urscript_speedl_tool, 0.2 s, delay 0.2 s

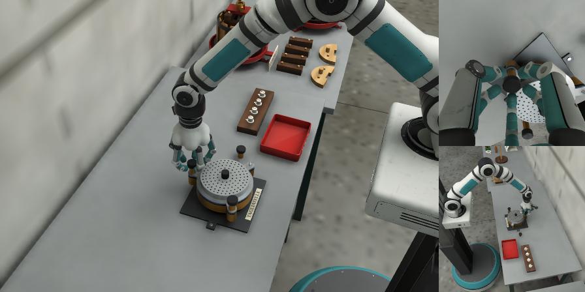R -62 897 866, 0 100 0, 89 0 -46, 38, tips 0 -28 146, 26 -8 146, 16 22 145, -16 22 145, -26 -8 145. Base. Camera 1010, 1 69 72, 100 -2 0

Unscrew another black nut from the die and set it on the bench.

speedl(in_tool([0.000, 0.000, 0.000, 0.00, 0.00, 1.97]), a=5)
rq_move(182)
set_thumb([0.000, 0.000, 0.000])
set_index([0.000, 0.000, 0.000])
set_middle([0.000, 0.000, 0.000])
set_ring([0.000, 0.000, 0.000])
set_little([0.005, 0.000, 0.003])
set_base([0.000, 0.000, 0.00])
